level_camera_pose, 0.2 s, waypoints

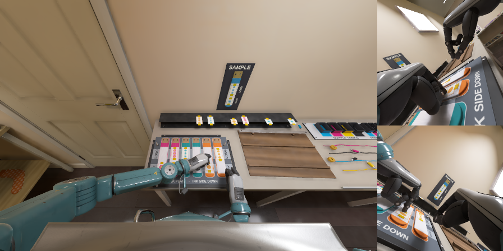R 173 564 203, 0 64 76, 12 -76 64, 0, tips 15 41 124, 17 53 125, 7 44 70. L 97 607 265, 51 81 29, -70 59 -40, 0, tips 21 -43 80, 18 -44 123, 6 -44 75. Base. Head 0 50. Camera 627, 0 77 64, 100 0 0
R543641301500564576512424564000t500500500i500500500m500500500 L524652316551581529430559460000t500500500i500500500m500500500 B500500500 E500500

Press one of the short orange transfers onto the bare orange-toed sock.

Rt500504499i501496498m500500498 L525652316551581529430559460000t500499500i500498501
